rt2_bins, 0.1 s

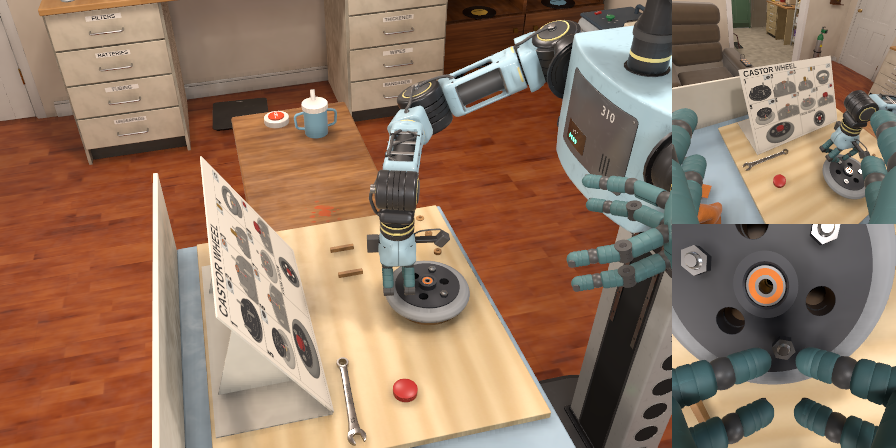R 456 -6 64, -1 0 -100, 21 98 0, 13, tips 19 -15 109, 19 15 109, -19 14 109, -19 -14 109. L 334 346 445, 78 -56 -28, -55 -83 11, 112, tips 19 66 131, 19 -66 131, -19 -66 131, -19 66 131. Base. Camera 721 883 942, -14 -78 -62, -98 21 -4

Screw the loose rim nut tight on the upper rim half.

0 127 130 128 128 128 170 225 128 128 128 128 128 128 128 128 128 128 128 128 128 128 128 128 128 128 0 128 128 128 128 128 128 128 128 128 128 128 128 128 128 128
